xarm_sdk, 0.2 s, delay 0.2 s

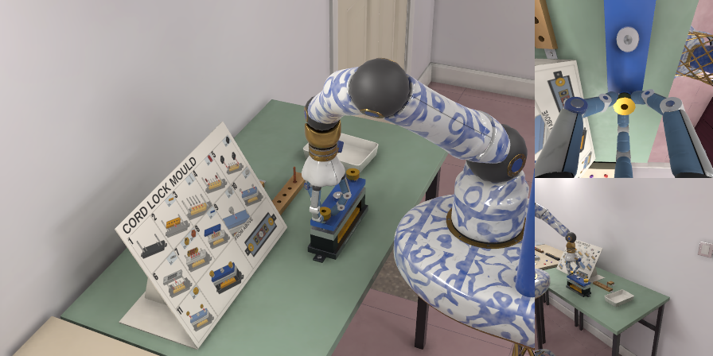R 408 24 117, 0 0 -100, -89 45 0, 24, tips 0 -18 146, 17 10 146, -20 10 146. Base. Camera -193 1316 1209, 41 -71 -57, -88 -46 -5
arm.set_servo_cartesian([407.5, 24.3, 116.8, -179.8, 0.0, -116.6])
arm.set_gripper_position(146)
arm.move_thumb(0.0, -18.1, 145.9)
arm.move_index(17.2, 10.4, 145.6)
arm.move_middle(-20.0, 10.4, 146.3)
base.move(0.0, 0.0, 0.0)

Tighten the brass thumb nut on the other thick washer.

arm.set_servo_cartesian([407.3, 25.6, 116.6, -179.9, 0.0, -115.7])
arm.set_gripper_position(150)
arm.move_thumb(0.0, -19.2, 146.0)
arm.move_index(18.2, 11.1, 145.6)
arm.move_middle(-20.9, 10.7, 146.5)
base.move(0.0, 0.2, 0.0)
